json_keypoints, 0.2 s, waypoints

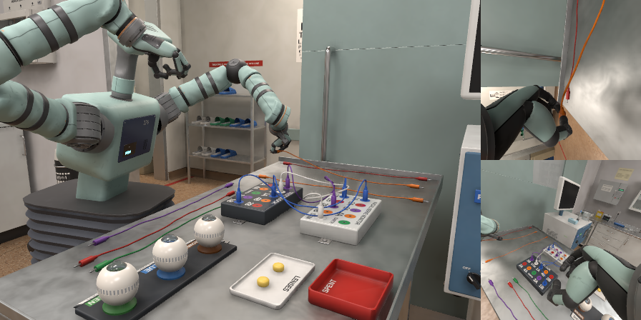R 380 -240 1191, 0 50 -87, 100 -1 0, 10, tips 14 23 90, 15 56 91, 5 36 63. L 509 311 925, -49 28 -83, -49 -87 0, 1, tips 15 -30 90, 15 -50 91, 6 -38 52. Base. Camera 767 -1026 1194, -28 94 -21, 96 28 0
{"right": {"points": [379.1, -300.1, 1295.3, 364.5, -240.1, 1191.3, 394.7, -240.3, 1191.3], "thumb": [14.1, 23.2, 90.3], "index": [14.7, 55.6, 91.4], "middle": [5.2, 36.4, 62.8]}, "left": {"points": [568.0, 277.7, 1024.8, 504.2, 301.6, 925.4, 514.8, 320.2, 925.4], "thumb": [15.0, -29.9, 89.5], "index": [15.3, -49.7, 90.9], "middle": [5.5, -38.0, 52.4]}, "base": [0.0, 0.0, 0.000]}

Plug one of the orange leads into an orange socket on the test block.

{"right": {"points": [380.5, -301.2, 1294.7, 365.3, -241.0, 1191.0, 395.3, -240.9, 1191.0], "thumb": [14.3, 24.1, 89.8], "index": [14.5, 55.7, 91.7], "middle": [5.4, 36.5, 62.5]}, "left": {"points": [551.5, 229.7, 1081.5, 512.3, 248.4, 969.2, 524.9, 263.9, 969.2], "thumb": [17.1, -45.4, 80.0], "index": [18.7, -35.2, 81.4], "middle": [5.5, -38.0, 52.3]}, "base": [-0.9, -0.4, 0.001]}
